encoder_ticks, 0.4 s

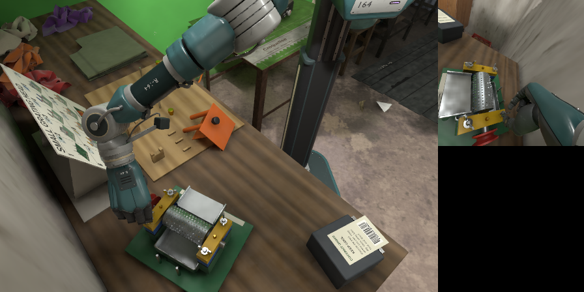R joints 96 32 130 60 100 68 64, 501 -586 942, 0 0 -100, 96 28 0, 6, tips 15 32 124, 16 63 125, 6 44 75, -10 40 66, -22 39 60. Torso joints 788. Base. Camera 837 -440 1556, -64 4 -77, 8 100 -2
3139,2412,3525,2726,3191,2826,2775,6,15,32,124,16,63,125,6,44,75,-10,40,66,-22,39,60,788,0,0,2048

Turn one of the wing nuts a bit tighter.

3100,2409,3522,2703,3222,2831,2777,0,15,37,123,16,59,124,6,44,74,-10,40,66,-21,39,59,788,0,0,2048
